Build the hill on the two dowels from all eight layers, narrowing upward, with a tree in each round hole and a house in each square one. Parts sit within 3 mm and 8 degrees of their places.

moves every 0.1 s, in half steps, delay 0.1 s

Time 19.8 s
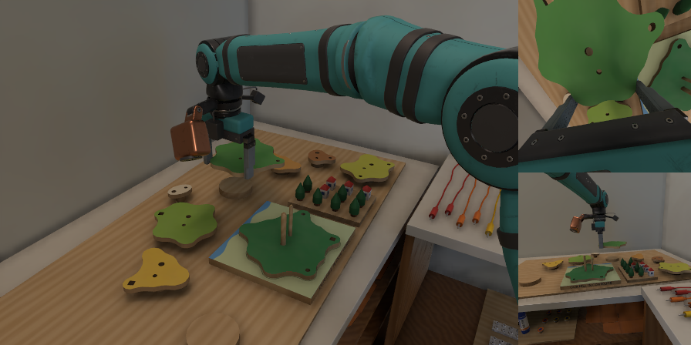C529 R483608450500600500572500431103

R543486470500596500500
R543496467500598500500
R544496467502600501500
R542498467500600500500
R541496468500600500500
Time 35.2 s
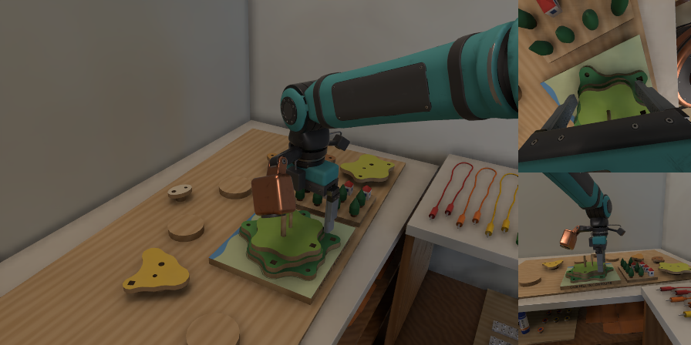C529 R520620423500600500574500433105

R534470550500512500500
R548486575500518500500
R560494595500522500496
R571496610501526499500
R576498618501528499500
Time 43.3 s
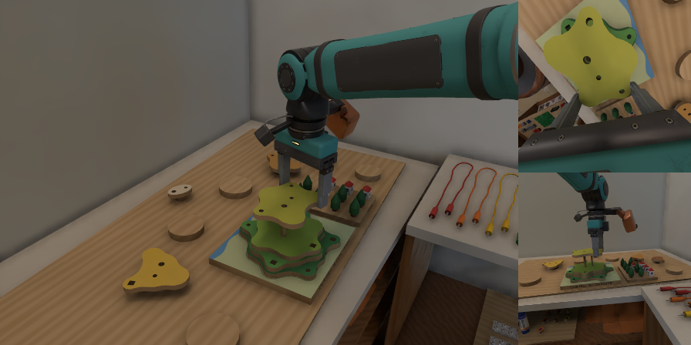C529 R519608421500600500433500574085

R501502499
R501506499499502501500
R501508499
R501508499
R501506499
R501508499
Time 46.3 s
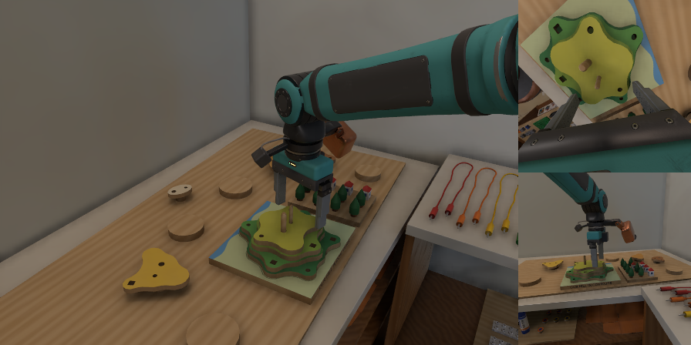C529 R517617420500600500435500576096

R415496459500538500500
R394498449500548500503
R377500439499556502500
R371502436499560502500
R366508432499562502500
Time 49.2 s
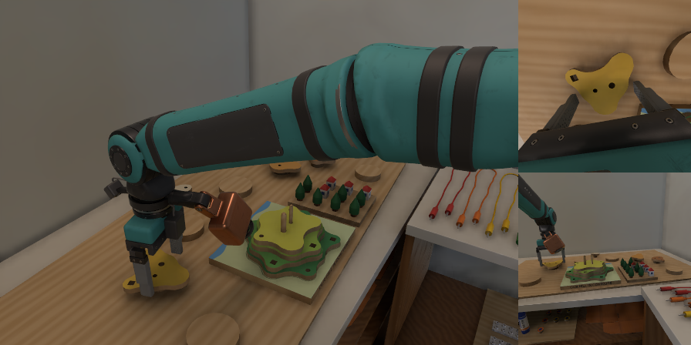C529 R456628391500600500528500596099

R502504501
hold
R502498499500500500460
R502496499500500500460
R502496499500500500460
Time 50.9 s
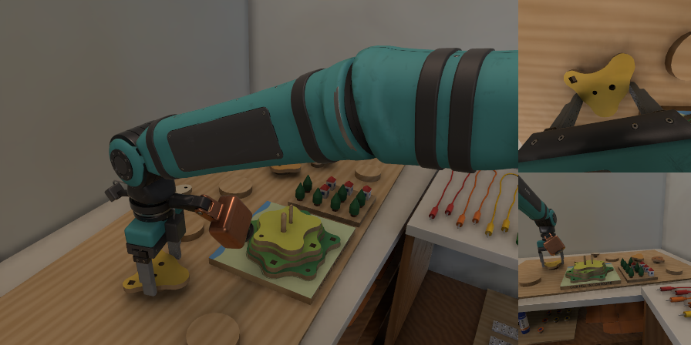C529 R456628391500600500528500596084

R511426503500488500500
R521408509500472500500
R530402513500458500500
R545418517500438500500
R553440521500424500500
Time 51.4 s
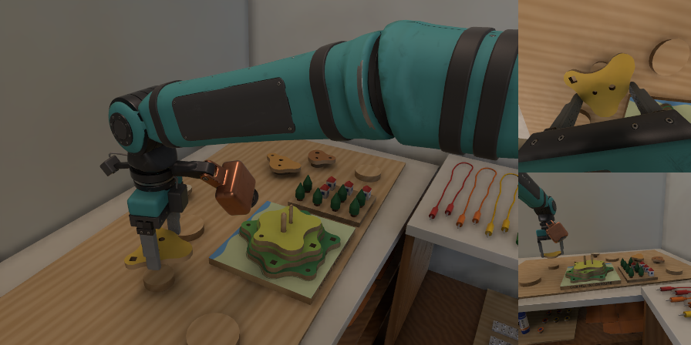C529 R459614392500600500514500599084

R561466523502412500500
R564482527502406500500
R566494527502402500500
R568496528500402500500
R568498527500402500500
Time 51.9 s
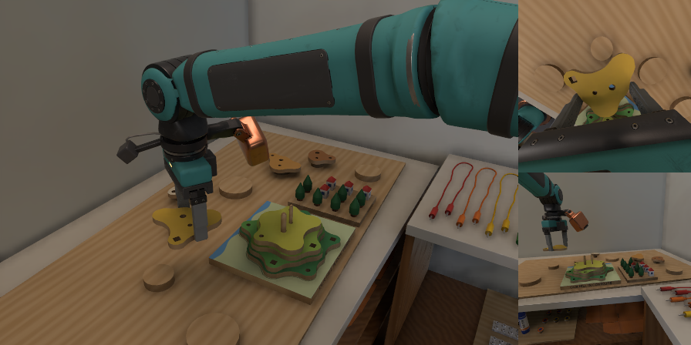C529 R473606398500600500444500583084

R567498528500402500500
R567498527501402501500
R567496527501402502500
R568498525501402502500
R567498525502402499500
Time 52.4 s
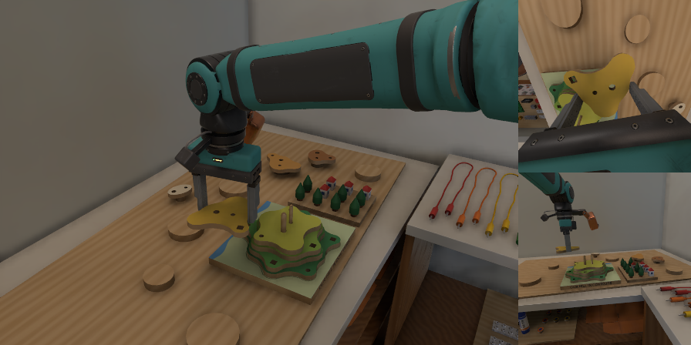C529 R487606404500600500403500523084

R567498528502402500500
R566496528502402500500
R565498526500406500500
R562498523500410500500
R554498521500422500500
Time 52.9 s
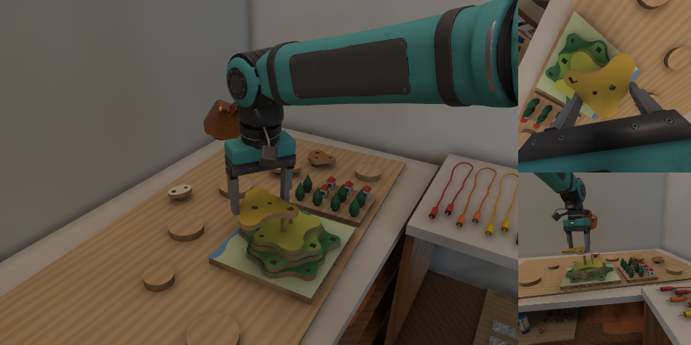C529 R500606410500600500410500457084

R544498517500434500500
R532502512500454500500
R520508506500470500500
R513508503500486500500
hold
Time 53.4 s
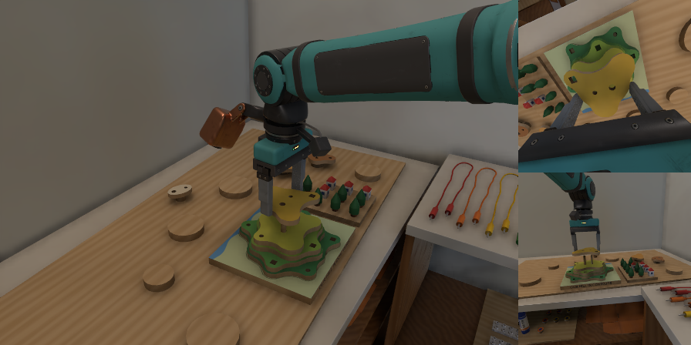C529 R509607414500600500440500420084

R502498499
hold
R499496498500498500500
hold
hold
R502502499
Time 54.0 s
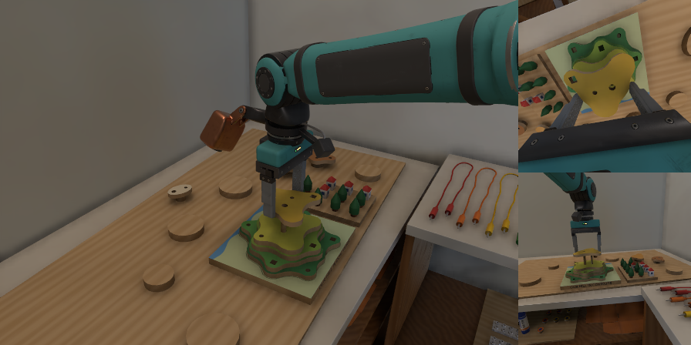C529 R509607414500600500441500419084

R502506499
R500510500
R500510500
R500510500
R502512499
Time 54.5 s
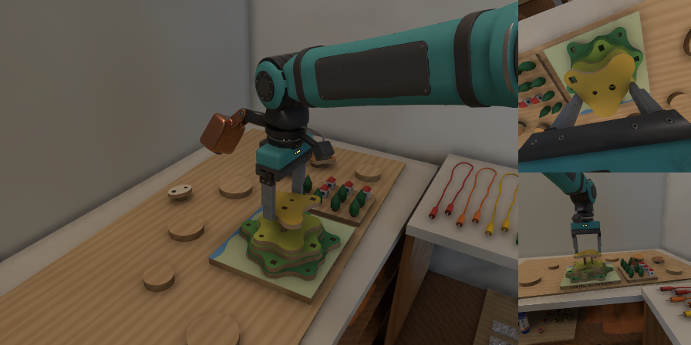C529 R509609414500600500441500419084

R502520499
R502530499
R502532499
R502532499
R502524499
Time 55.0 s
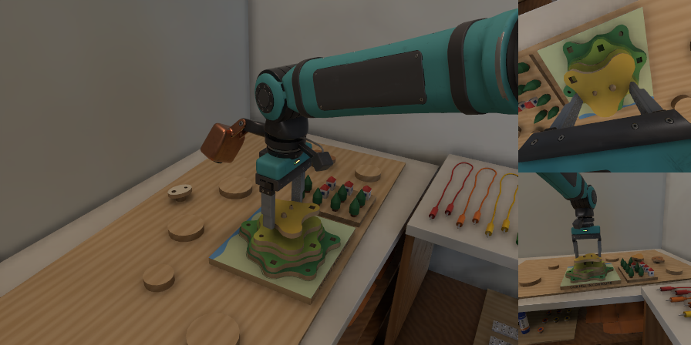C529 R509615414500600500441500419084

R502518499
R502512499
hold
R502502499
hold
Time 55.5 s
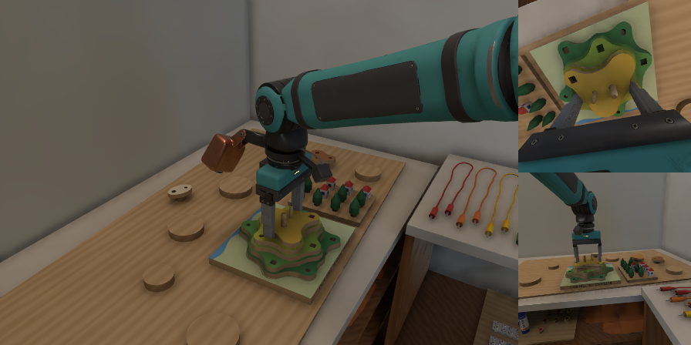C529 R509619414500600500441499419084

hold
R502498499502500499511
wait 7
R499498498
hold
hold
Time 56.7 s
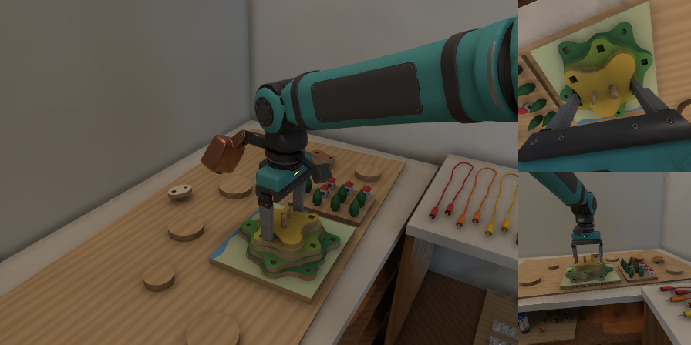C529 R509619414500600500441500419095

R500488497
R502476499
R502468506500504500500
R503472520500510500500
R504482546500520500500
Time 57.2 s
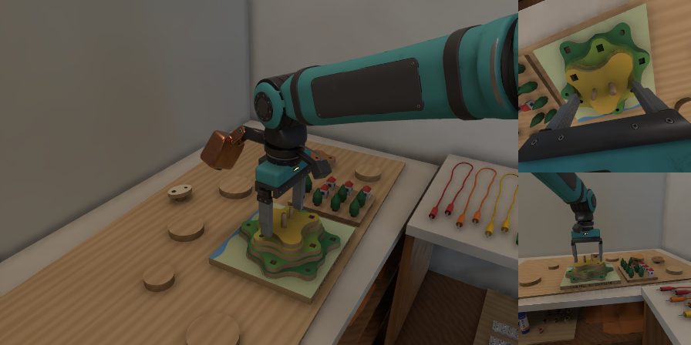C529 R509616414500600500441500419095

R506490571500532500500
R508496602500544500500
R510498625500556500500
R510500643500562500500
R513502649500566500500
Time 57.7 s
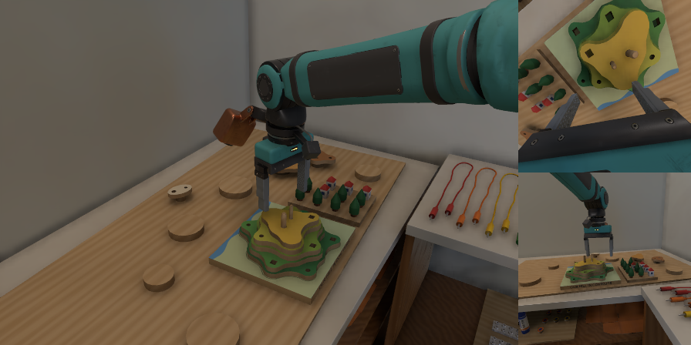C529 R510614434500600500419500441095

R512508651502566501500
R513516653503568499500
R510526650503566499500
R510534644502562499500
R510536625502554500500
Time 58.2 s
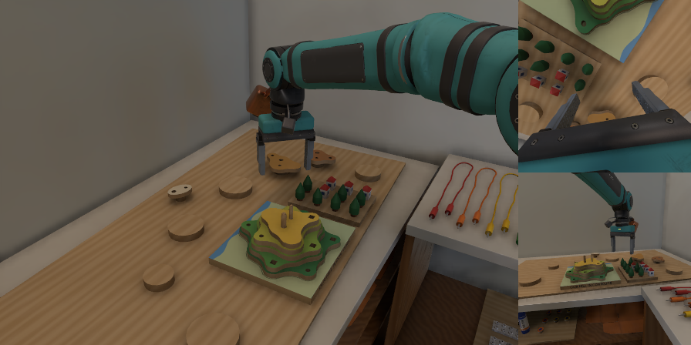C529 R513618467500600499401500488095

R509534603502546500500
R505524572502532500500
R504516546502520500500
R501504520502510500500
hold
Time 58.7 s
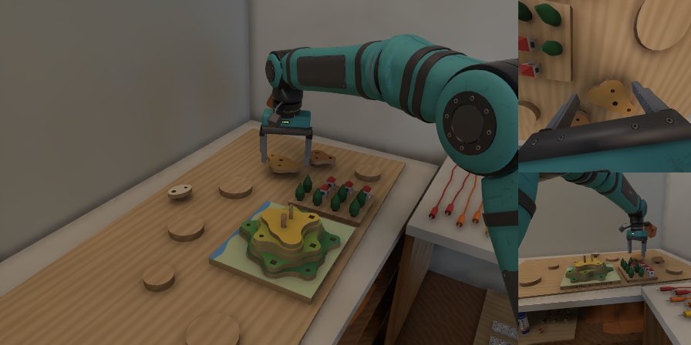C529 R514624486500600500401500516095

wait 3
R500498498
hold
R498498498
hold
hold
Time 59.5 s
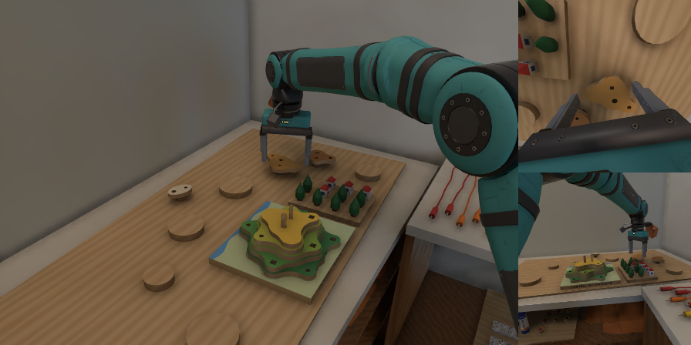C529 R515624487500600500402500518095

hold
R499506496
R499514496
R499520496
R500516498
R500512498
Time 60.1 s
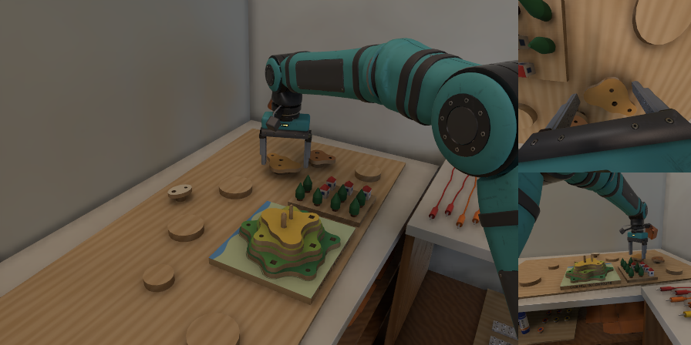C529 R514627487500600500402500517095

R500508498
hold
hold
hold
R500498498500500500460
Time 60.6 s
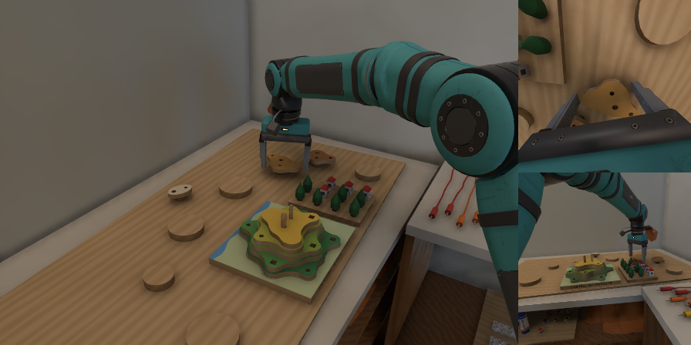C529 R514629487500600500402500517095

R500498498500500500460
R500498498500500500460
R500498498500500500490
R500498498500500500490
R500498498500500500490
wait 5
R502486498
R501474496
R501446492500494500500
